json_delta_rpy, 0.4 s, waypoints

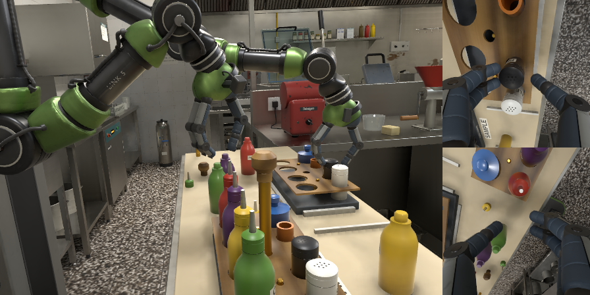R 418 -219 1106, 0 0 -100, -88 -48 0, 38, tips 0 -28 145, 12 27 147, -12 26 146. L 717 -64 1013, -14 2 -99, 98 -12 -14, 42, tips 0 29 145, 12 -30 147, -12 -30 146. Base. Camera 367 -790 1238, 9 97 -23, 99 -11 -5

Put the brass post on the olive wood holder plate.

{"right": {"position": {"x": -0.2, "y": 0.0, "z": 0.0}, "rotation": {"roll": -0.1, "pitch": 0.0, "yaw": 0.0}, "thumb": {"thumb_x": 0.0, "thumb_y": 0.1, "thumb_z": 0.0}, "index": {"index_x": 0.0, "index_y": -0.2, "index_z": 0.0}, "middle": {"middle_x": 0.0, "middle_y": 0.3, "middle_z": 0.8}}, "left": {"position": {"x": -19.8, "y": 32.0, "z": 52.7}, "rotation": {"roll": 0.3, "pitch": -1.6, "yaw": 4.2}, "grip": 0.26, "thumb": {"thumb_x": 0.0, "thumb_y": -3.8, "thumb_z": 0.0}, "index": {"index_x": 0.0, "index_y": 5.2, "index_z": -0.1}, "middle": {"middle_x": 0.0, "middle_y": 5.0, "middle_z": 0.0}}, "base": {"forward": 0.1, "left": 0.0, "turn_left": 0.0}}
